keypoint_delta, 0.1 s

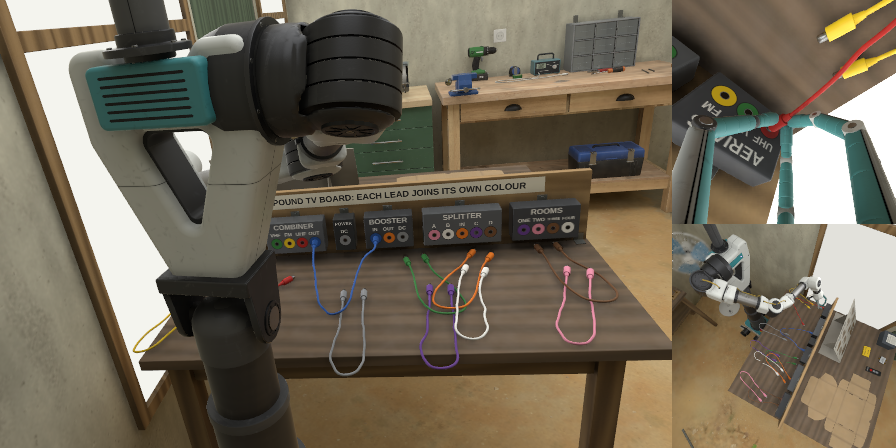R -383 550 1184, 0 90 43, -100 4 -8, 8, tips 0 -14 197, 7 7 197, -4 6 197. Base. Camera 616, -5 40 92, 99 11 0

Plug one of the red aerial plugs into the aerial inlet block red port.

R501500501518499502482501499t500524491i473481485m524482486 B500500500
